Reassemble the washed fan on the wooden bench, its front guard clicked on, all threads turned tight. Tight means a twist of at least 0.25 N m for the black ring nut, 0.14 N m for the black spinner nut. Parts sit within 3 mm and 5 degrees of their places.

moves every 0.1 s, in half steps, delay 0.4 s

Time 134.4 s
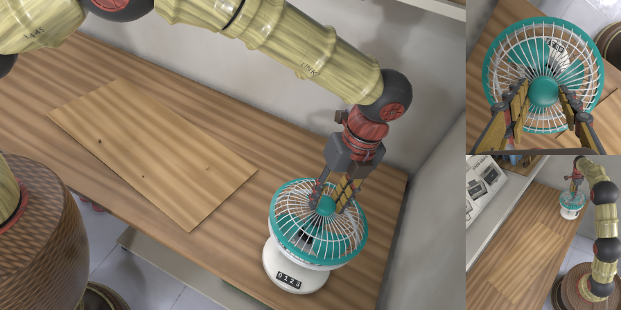C546 R567646366500600500401500484043e468540361

hold
hold
hold
R498510499
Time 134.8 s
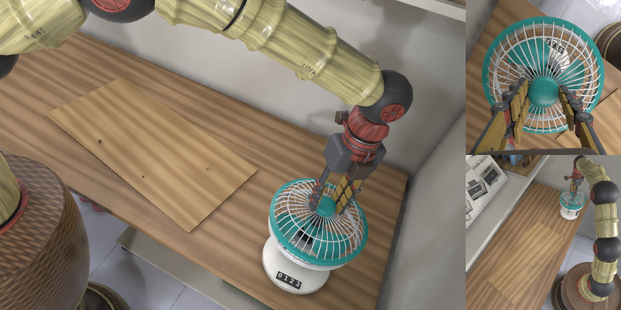C546 R567646366500600500401500484043e468540361

R498522499
R497522498
R498512499
R497506498
R496506500
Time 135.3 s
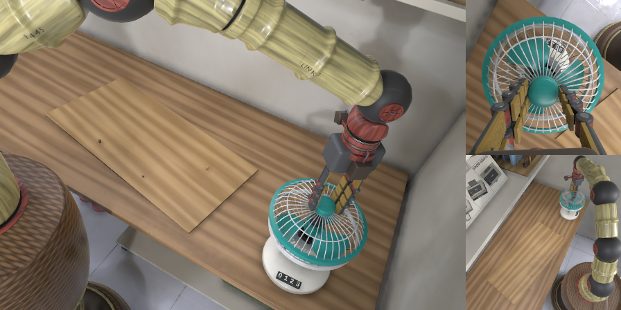C546 R567647366500600500401500484043e469541361

R497508498
R497512498
R497520498
R497522498
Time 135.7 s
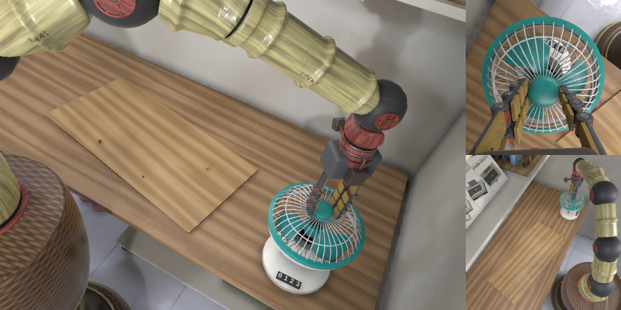C546 R567651366500600500401500484043e470542361

R497530498
R497540498
R497550498
R497558498
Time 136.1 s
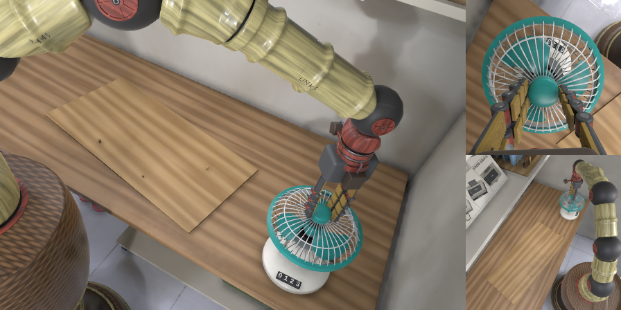C546 R567653366500600500401500484043e470543361

R497558498
hold
hold
R498542496
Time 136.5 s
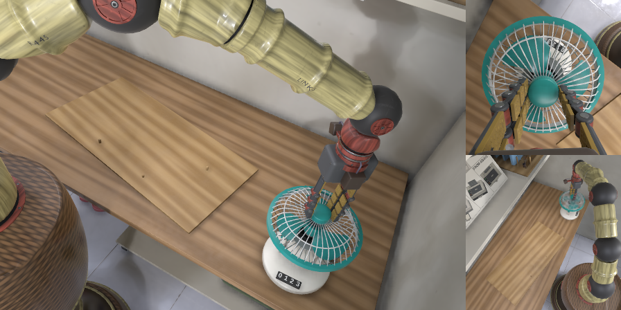C546 R567653366500600500401500484043e472545361

R498526496
R498512496
R498500496
R498494496
R498490496
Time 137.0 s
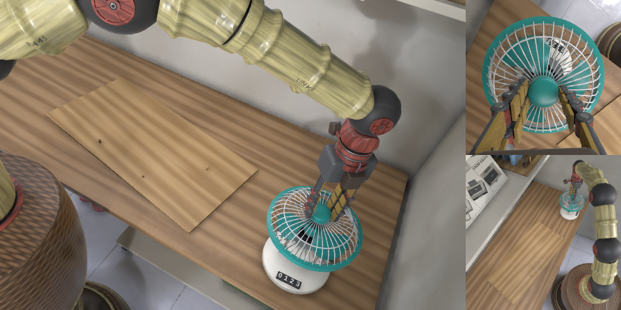C546 R567653366501600499401501484043e472545361

hold
R495490497
hold
hold
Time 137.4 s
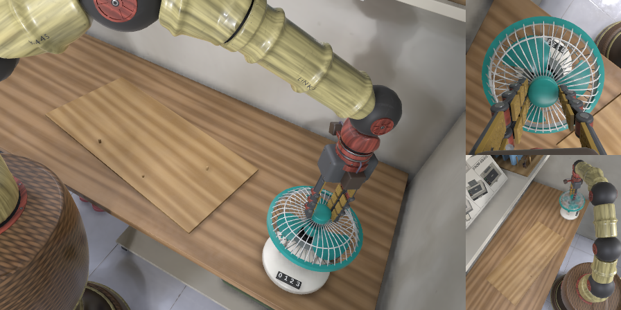C546 R567653366500600500401500484043e470543361

hold
R498494496
R498496496502500501515
R498498496
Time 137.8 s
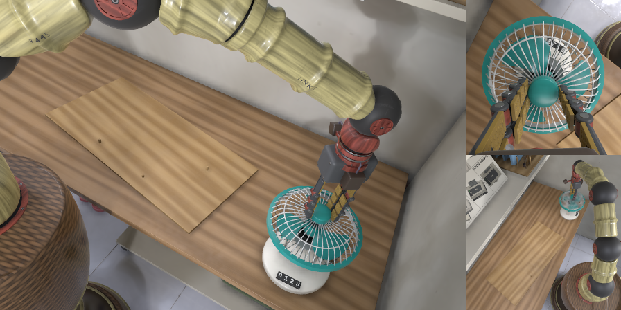C546 R567653366501600500401501484043e470542361

hold
R498498496499500502500
hold
hold
hold
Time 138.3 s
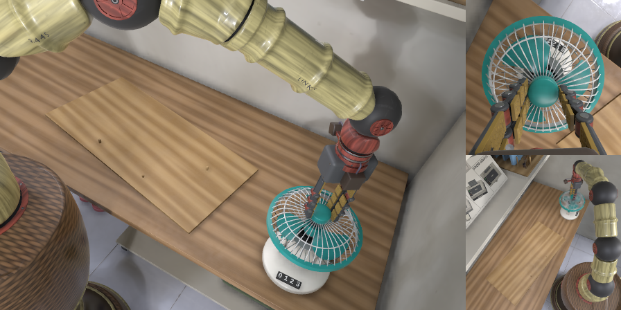C546 R567653366501600500401501484043e470543361

hold
hold
hold
R496494500500500500532
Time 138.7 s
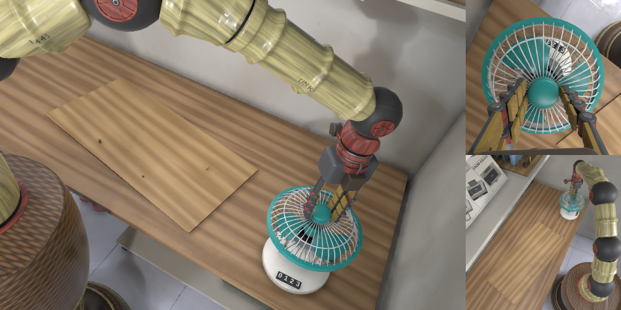C546 R567654365500600500401500484056e470543361

R496484500
R489472499
R468460496
R438456495
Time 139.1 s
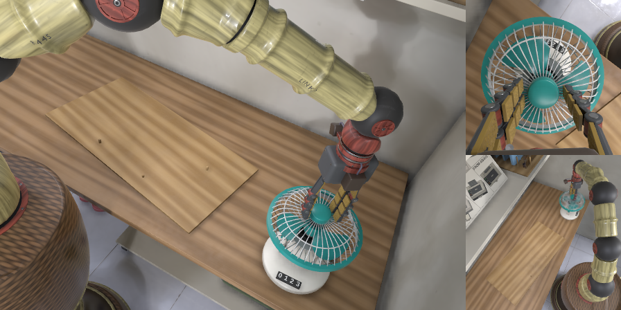C546 R567653366500600500401500484058e470543361

R412464494
R396480494
R387494493
R389496492
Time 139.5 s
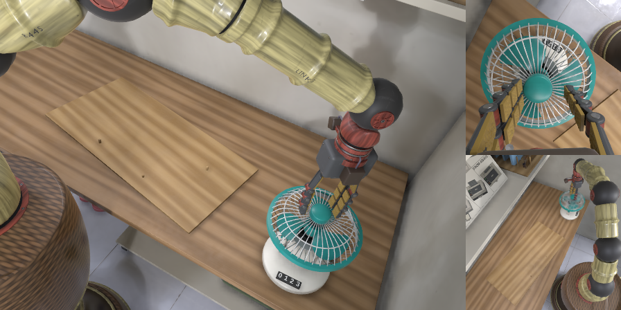C546 R562648365500600500401500484069e464537360

R392494492
R398494493
R413494495
R431496496
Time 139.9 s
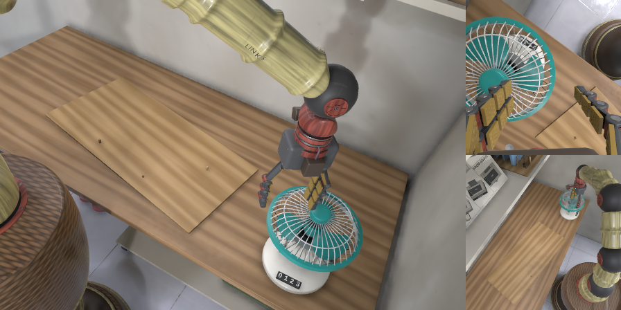C546 R541645364501600500401501484090e448526360

R454496497
R471498498
R488496498
hold
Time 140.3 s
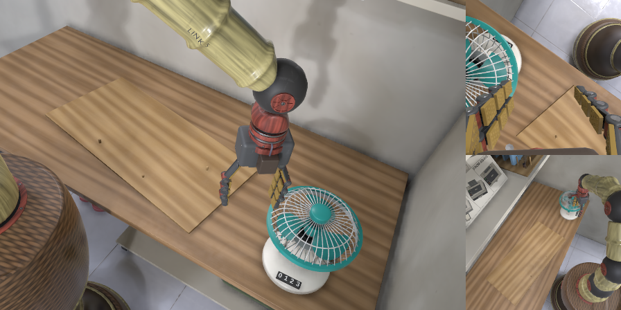C546 R523645363501600500401501484090e435519359

hold
hold
hold
hold
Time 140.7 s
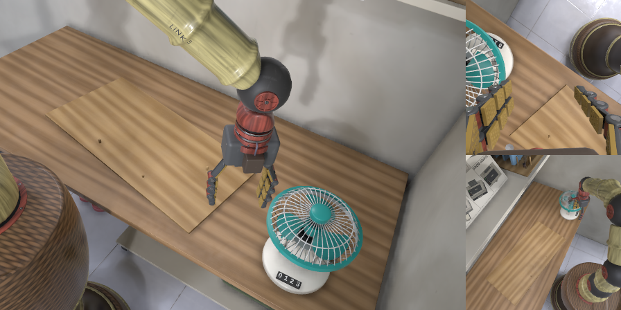C546 R520645363500600500401500484090e432518359

R496496500
hold
hold
hold
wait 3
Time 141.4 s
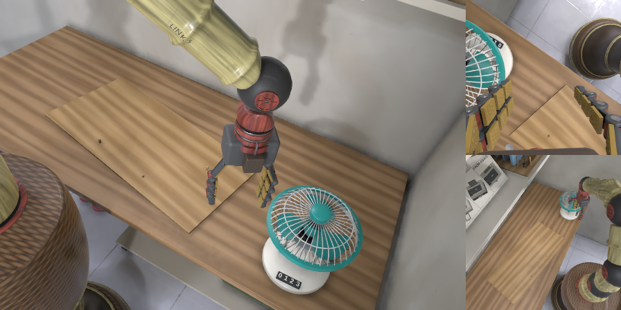C546 R520645363500600500401500484090e432518359

hold
hold
hold
hold
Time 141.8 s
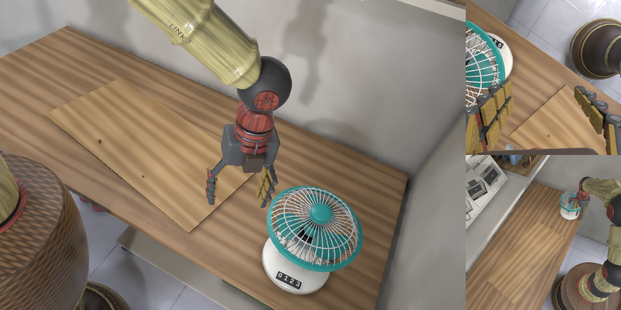C546 R520645363500600500401500484090e432518359

hold
hold
hold
hold
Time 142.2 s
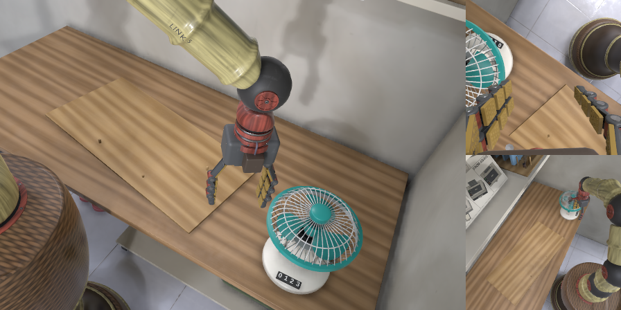C546 R520645363500600500401500484090e432518359

done
